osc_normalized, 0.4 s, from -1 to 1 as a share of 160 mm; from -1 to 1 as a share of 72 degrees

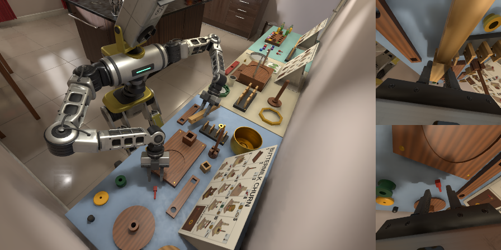R 466 -200 843, 32 -25 -91, 63 78 0, 38. L 329 233 864, 13 -58 -80, 98 -5 19, 30. Base. Camera 749 -394 1581, -42 52 -74, 68 72 12

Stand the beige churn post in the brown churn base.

[0.000, 0.000, 0.000, 0.000, 0.000, 0.000, 0.31, 0.074, -0.188, 0.146, 0.011, -0.273, -0.330, 1.00, 0.000, 0.000, 0.000]
